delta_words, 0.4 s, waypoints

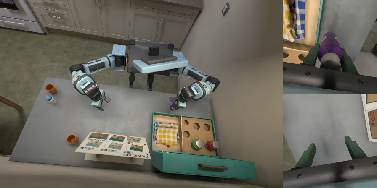R -140 927 347, 24 97 -2, -15 1 -99, 72. L 399 948 379, 0 100 1, 9 -1 100, 49. Base. Camera 1111, 12 90 43, 99 -13 0

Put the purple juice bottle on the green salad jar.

R right 0 L right 87 down 6 near 137 cw 3 close 3 B500500500
